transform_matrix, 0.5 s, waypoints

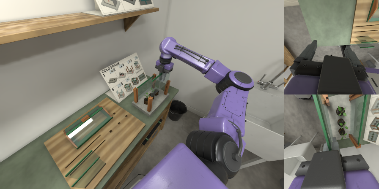R 472 -483 273, 0 0 -100, 98 21 0, 8. L 401 440 380, 0 0 -100, 0 -100 0, 94. Base. Head -37 46. Camera 115 -49 686, 56 -42 -72, -60 -80 0
right matrix: -0.214 0.977 0.000 0.472 0.977 0.214 0.004 -0.483 0.003 0.001 -1.000 0.273; gripper: 0.008
left matrix: 1.000 0.000 0.000 0.401 0.000 -1.000 0.000 0.440 0.000 0.000 -1.000 0.380; gripper: 0.094
base: 0.000 0.000 0.000
head: -0.644 0.800

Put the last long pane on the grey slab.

right matrix: -0.215 0.977 0.000 0.471 0.977 0.215 0.003 -0.482 0.003 0.001 -1.000 0.195; gripper: 0.000
left matrix: 1.000 0.000 0.000 0.400 0.000 -1.000 0.000 0.440 0.000 0.000 -1.000 0.380
